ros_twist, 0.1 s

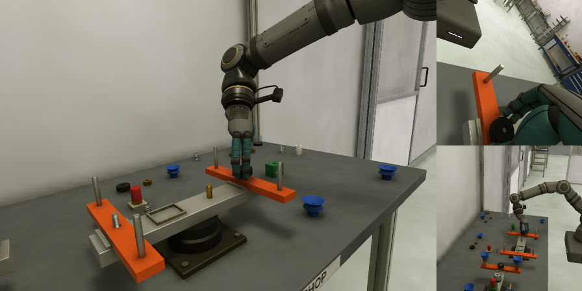R 468 116 97, 0 1 -100, -64 77 1, 38, tips 12 14 104, 18 65 106, 3 65 105. Base. Camera 159 423 247, 76 -61 -23, -64 -77 -6

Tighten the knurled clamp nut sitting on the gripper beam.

twist: {linear: {x: 0.003, y: 0.004, z: -0.002}, angular: {x: 0.00, y: -0.02, z: 0.02}}
gripper: {position: 0.038}
thumb: {thumb_x: 0.000, thumb_y: 0.000, thumb_z: 0.000}
index: {index_x: 0.000, index_y: 0.000, index_z: 0.000}
middle: {middle_x: 0.000, middle_y: 0.000, middle_z: 0.000}
cmd_vel: {linear: {x: 0.000, y: 0.000}, angular: {z: 0.00}}
